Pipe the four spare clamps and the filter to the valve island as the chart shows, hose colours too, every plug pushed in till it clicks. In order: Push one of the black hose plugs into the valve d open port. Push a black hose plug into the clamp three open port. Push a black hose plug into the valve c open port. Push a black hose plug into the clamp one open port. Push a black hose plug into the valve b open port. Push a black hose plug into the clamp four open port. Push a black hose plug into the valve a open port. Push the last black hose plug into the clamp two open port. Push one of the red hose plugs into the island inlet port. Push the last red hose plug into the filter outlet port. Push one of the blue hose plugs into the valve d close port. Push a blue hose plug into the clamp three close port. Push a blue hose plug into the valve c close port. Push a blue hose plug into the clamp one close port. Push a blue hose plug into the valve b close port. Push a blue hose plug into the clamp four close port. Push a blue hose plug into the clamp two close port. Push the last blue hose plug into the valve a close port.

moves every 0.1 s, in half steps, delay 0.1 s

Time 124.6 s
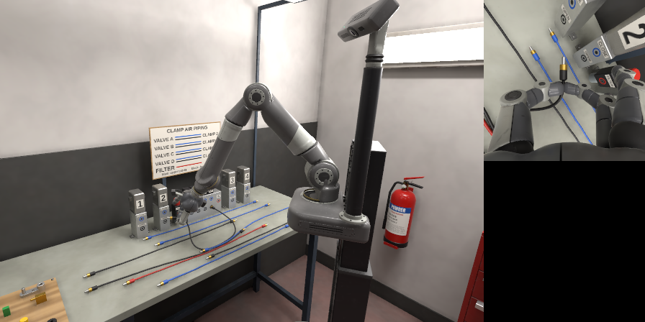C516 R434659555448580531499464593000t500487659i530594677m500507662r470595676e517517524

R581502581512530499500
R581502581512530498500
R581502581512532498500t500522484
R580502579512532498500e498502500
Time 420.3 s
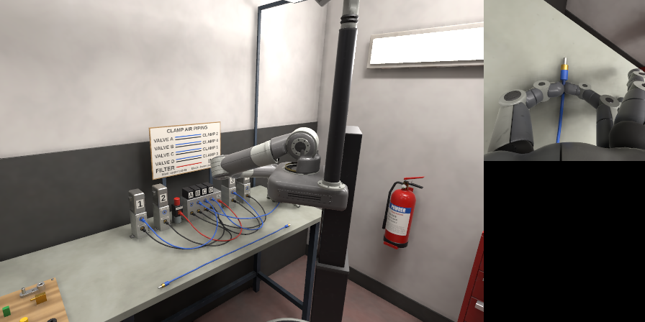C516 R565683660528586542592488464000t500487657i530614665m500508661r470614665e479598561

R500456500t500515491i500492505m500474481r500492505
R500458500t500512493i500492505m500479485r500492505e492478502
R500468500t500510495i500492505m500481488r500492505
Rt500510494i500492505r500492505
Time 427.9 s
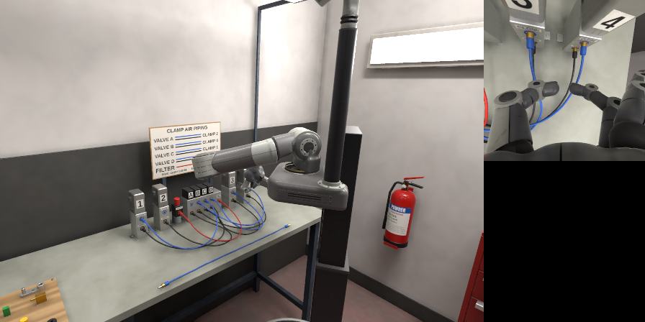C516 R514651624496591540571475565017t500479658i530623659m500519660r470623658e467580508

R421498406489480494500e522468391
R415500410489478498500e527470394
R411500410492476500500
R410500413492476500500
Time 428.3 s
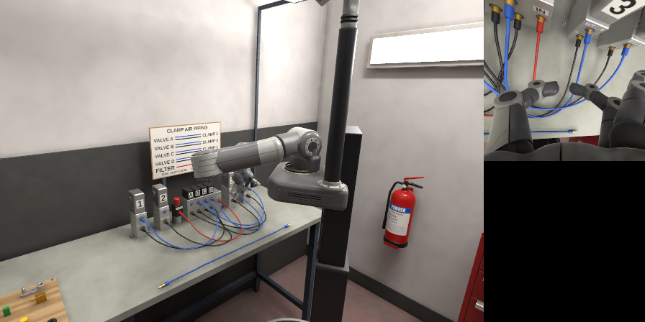C516 R497651603493594532560478577017t500479658i530623659m500519660r470623658e474574483

R410502413492476500500
R410502415494476501500e545478423
R412500414494476501500e547486431
R412500412492476502500e544484437
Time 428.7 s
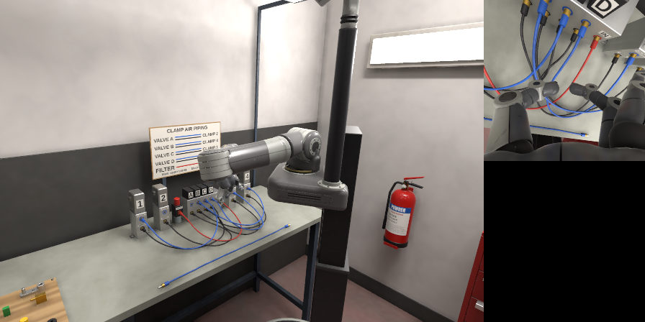C516 R476651583488596527544481588017t500479658i530623659m500519660r470623658e484570465

R413500410494474501500e544484448
R419502409495472503500e544486450
R426504403495472505500
R433504398497468505500
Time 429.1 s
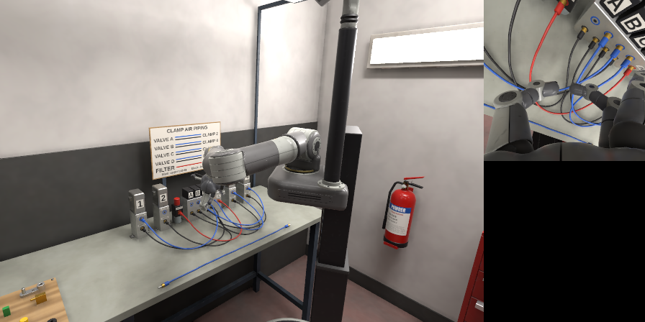C516 R458651563482596520526485595017t500479658i530623659m500519660r470623658e495567453

R443506394497466507500e559498451
R452510390498464511500e564506454
R461512386497462513500e568502453
R471514382497460513500e574506454
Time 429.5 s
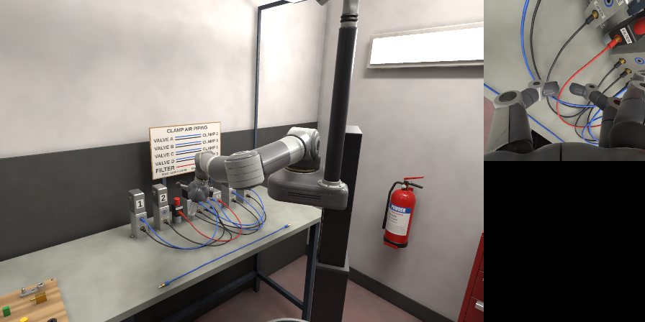C516 R445653538472595513500487599017t500479658i530623659m500519660r470623658e510567442

R479514382497458515500e575510459
R485516381496458517500e574516466
R487518382493458516500e569522471
R487522382493456514500
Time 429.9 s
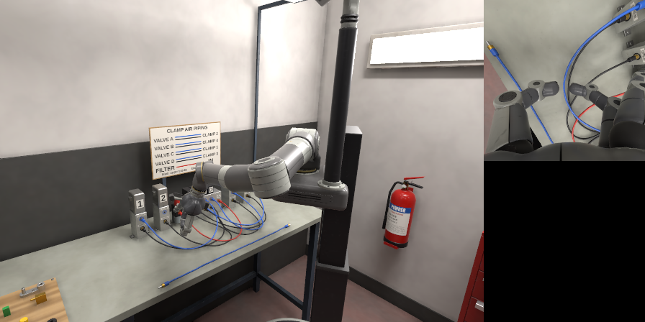C516 R440656511460591499470487594017t500479658i530623659m500519660r470623658e527570433

R489530382493456514500
R492538387492458512500e543532491
R498546402493462508500e528538498
R502552422495468505500e519540502
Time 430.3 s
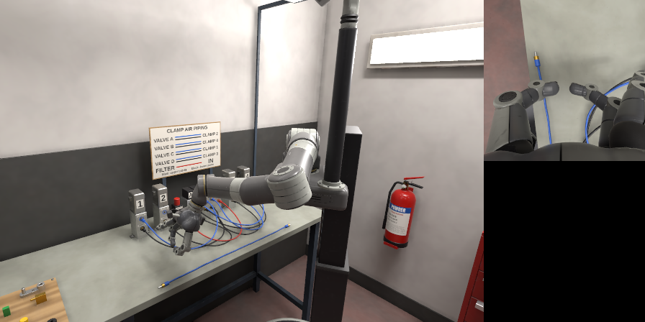C516 R438664484455587481441487580017t500479658i530623659m500519660r470623658e537576431

R503548446497476503500e511534504
R505538466498484500500e503526505
R503520485498492500500
hold
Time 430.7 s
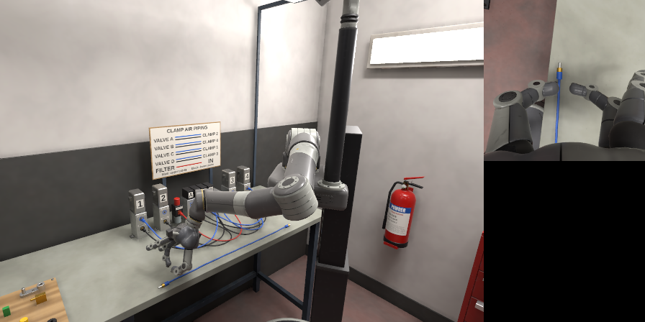C516 R438673473458586472429487569017t500479658i530623659m500519660r470623658e539582431

hold
hold
hold
R500522500500502500500
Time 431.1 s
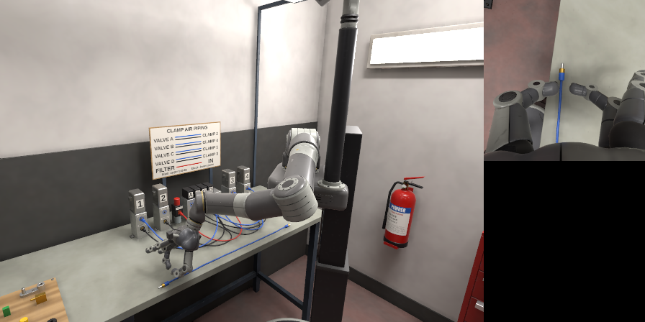C516 R438673473457586472429488569017t500479658i530623659m500519660r470623658e539582431

R502542502500504500500
R502546502
R502540502500502500500
R500530500
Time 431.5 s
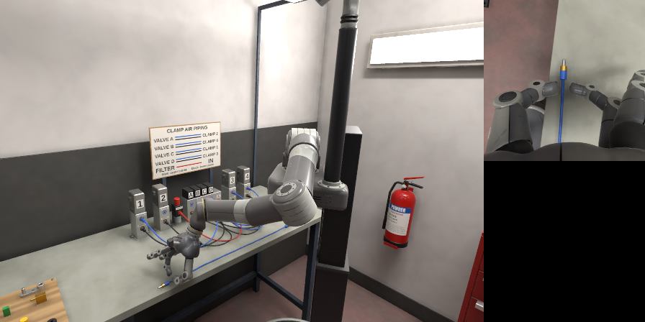C516 R439683473457586473431488571017t500479658i530623659m500519660r470623658e538587432

R500522500e492500502
hold
Rt500504501i500502498m500495500
R501508504
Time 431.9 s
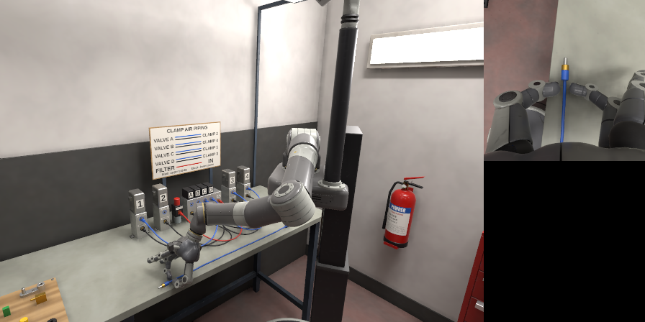C516 R439685473457586472431488571015t500480657i530623659m500518660r470623658e537586432

Rm500495500
Rt500502502m500495500
Rt500502502m500495500
Rm500495500
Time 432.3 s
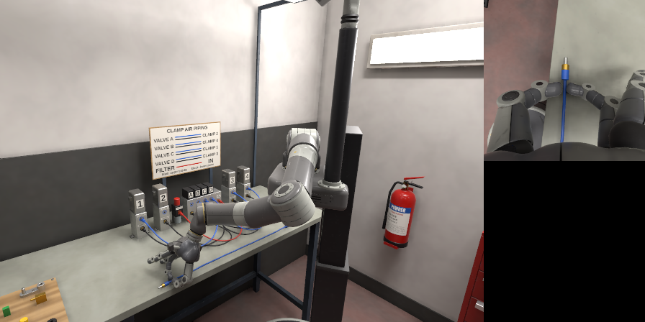C516 R439685473457586472431488571004t500484657i530622660m500512660r470623658e537586433

Rt500502501m500495500
Rt500503501m500495500
R498502502m500494499
R498492502t500504501m500497499
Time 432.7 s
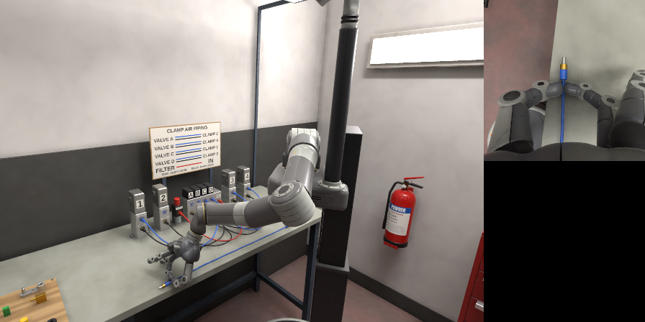C516 R439684473457586473431488571000t500486658i530622660m500509662r470623658e537586432

R498476502t500507496i500501499m500486491r500499500
R500460500t500515490i500498502m500474481r500496503
R500454500t500514491i500493506m500475482r500492507
R500456500t500510493i500490508m500480487r500491507
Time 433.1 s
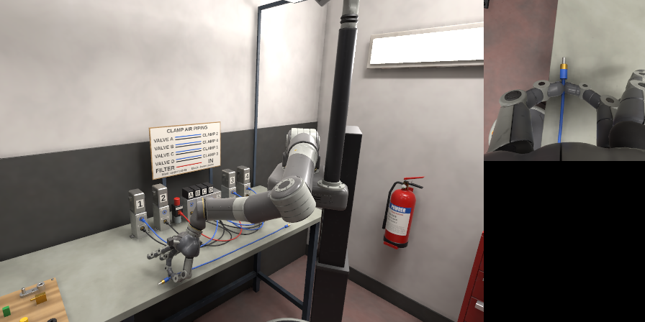C516 R439677473457586473431488571000t500487658i530619662m500508661r470616664e537581431

R500468500t500510494i500490507m500481488r500493505e503486497
R500486500i500493505e502498500
Ri500496503r500496502
Ri500495503r500496502
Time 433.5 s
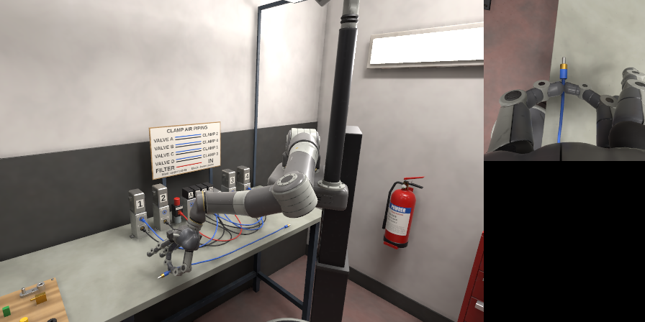C516 R439673473457586473431488571000t500487658i530610669m500508662r470609670e538579431

Ri500496502r500495503
Ri500498501r500493504
R500486508500506500500i500497502r500493504
R496464521500514502500i500495503r500496502
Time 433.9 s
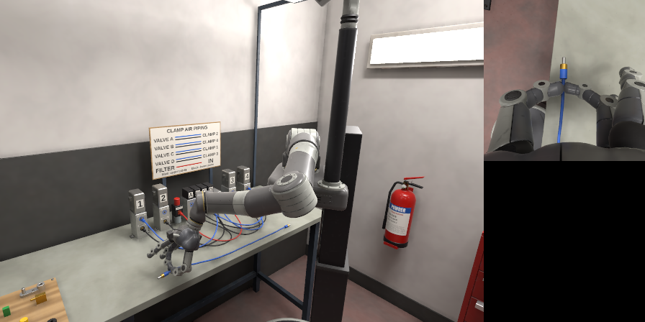C516 R439672474456586474432488572000t500487658i530606671m500508662r470602673e538578430

R492444539501524504500t500512493i500496502m500479486r500497501
R489428555501534504500i500499500r500497501e505452493
R489430566501540504500t500514491i500499500m500476483r500497501e503456495
R486446570503544503500t500516489i500498501m500473480r500496501e502470498
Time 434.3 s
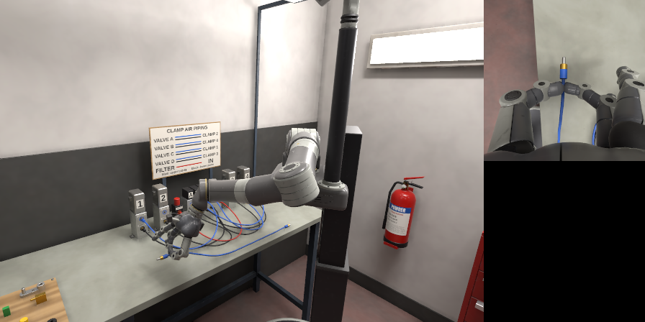C516 R436658486449585486452486587000t500487658i530602673m500508662r470598675e538568429

R485468573503546503500t500518488i500496502m500471477r500497501
R485486575503546505500t500520486i500496502m500468474
R485496575505548505500t500522484m500466471
R487500574505548503500i500498501
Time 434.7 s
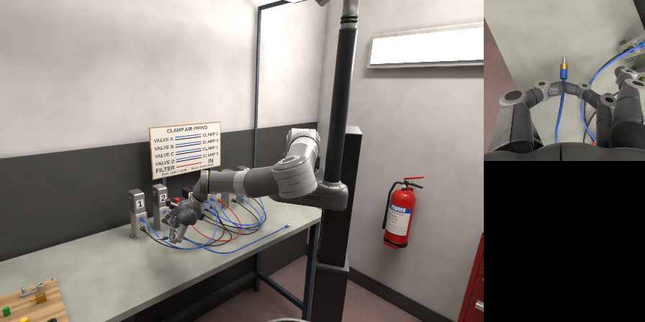C516 R433653503445583507486483598000t500487658i530598675m500508662r470595676e536565430

R487500572505546503500i500498501
R485500575507546503500
R485500575507548503500
R487502572507548503500m500465470e457482517
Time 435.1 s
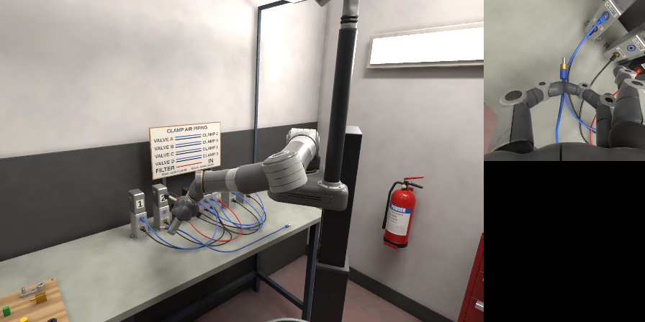C516 R430653520450582528522480596000t500487658i530596676m500508662r470595676e528561432

R487502572507546503500e451484521
R485500573506546501500e442482527
R483500573506546501500
R483504575506546501500
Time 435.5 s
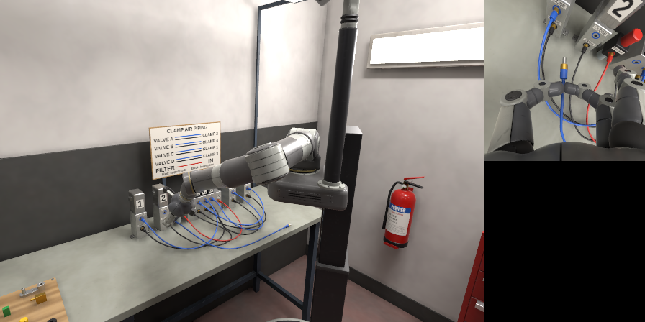C516 R427653536463580547554477581000t500487658i530596676m500508662r470595676e515558438

R481510576506544499500
R475522575506538499500
R473530563504526501500
R478532541
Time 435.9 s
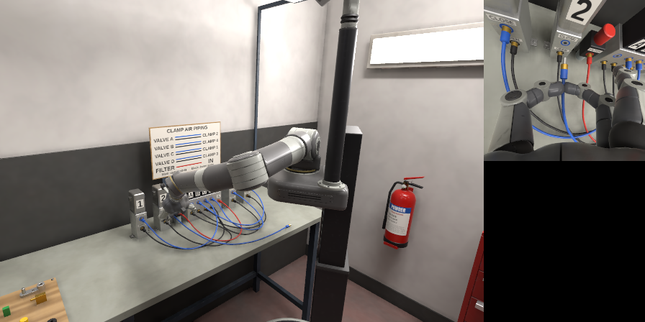C516 R422658553478578559574474562000t500487658i530596676m500508662r470595676e503570446

R486522519500502500500
R495510505
Rt500521485i500499500m500466472r500499501
Rt500518488i500497501m500470477r500496502
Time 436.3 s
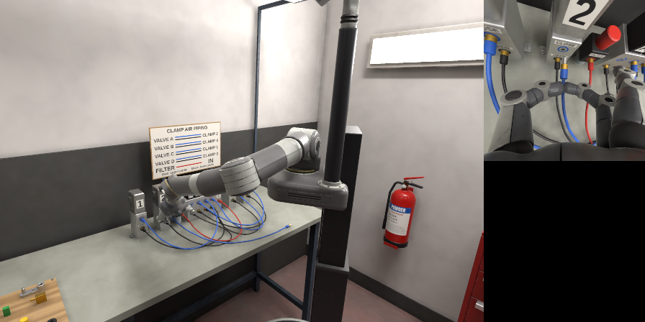C516 R421661555479578559575474561000t500487658i530596676m500508662r470595676e500572449

Rt500514491i500495502m500475482r500492503
R497500505t500511493i500495502m500480486r500494502
R488502509498500498500i500497501r500499500
R483502514i500500499r500503499
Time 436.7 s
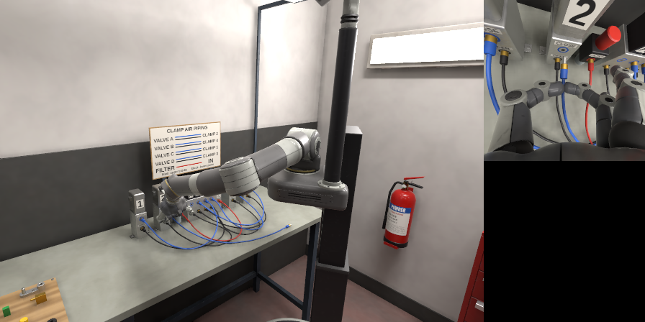C516 R419661556479578558575474561000t500487659i530591678m500508663r470589678e499572450

R484500514498500498500i500502499m500480486r500505498
R490500512i500503499
R490500512i500503499r500503499
R490500512e490508510
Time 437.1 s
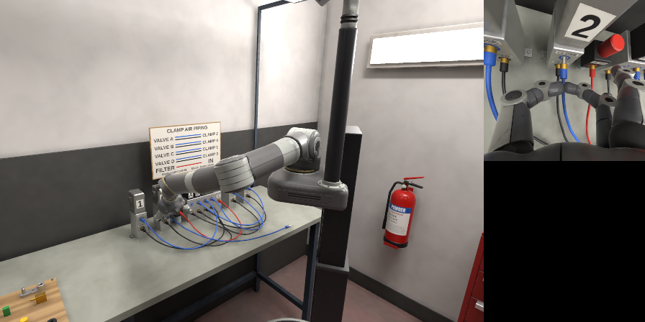C516 R417661559480579558574474562000t500487659i530593677m500508663r470593677e495572453

R489498515
R490498521t500514491m500477483
R491500524t500516489m500474480
R493500524t500518488m500471477
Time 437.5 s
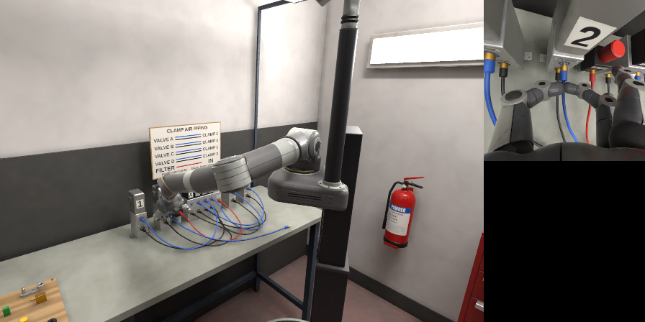C516 R415661561480580557574474562000t500487658i530594677m500508662r470594676e493572455

R490498521t500519487m500468475
R488498519t500521485m500466471
R488500519t500522485m500465470
R494502511t500522484
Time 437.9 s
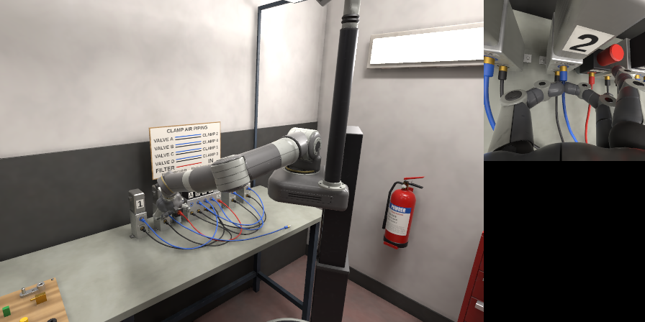C516 R414661562480580557574474562000t500488658i530594676m500508662r470594676e493572456

R497500507
R500500500
R503500493
R503500493
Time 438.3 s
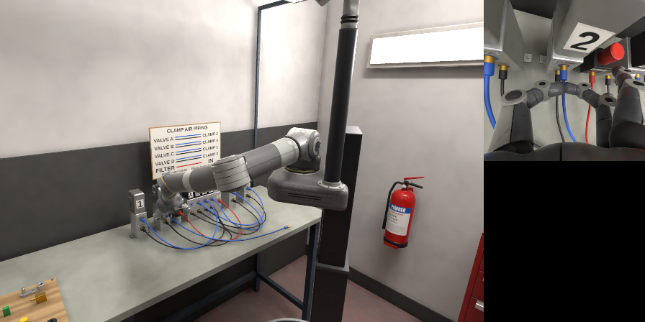C516 R415661561480579558574474562000t500488658i530594676m500508662r470594676e494572455

Rm500465470
Rt500519487i500498501m500468475r500498501
R502500498t500516489i500494502m500472479r500494502
Rt500513492i500493503m500477484r500493502
